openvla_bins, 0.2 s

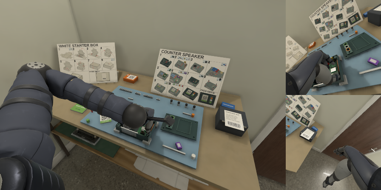R 500 122 248, 0 80 60, 54 -50 67, 96, tips 15 -12 123, 21 106 124, 4 106 125, -13 107 122, -28 104 102. L 30 142 592, 9 75 65, -22 65 -73, 20, tips 15 -22 124, 15 -71 126, 6 -44 74, -10 -40 66, -21 -39 60. Base. Head 33 37. Camera 559, 0 -80 -60

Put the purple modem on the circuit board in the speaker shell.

128 128 128 128 128 128 255 128 128 128 128 128 128 128 128 128 128 128 128 128 128 128 157 134 119 123 110 118 56 128 128 128 128 128 128 128 128 128 128 128 128 128 128 128 128 128 128 128 128
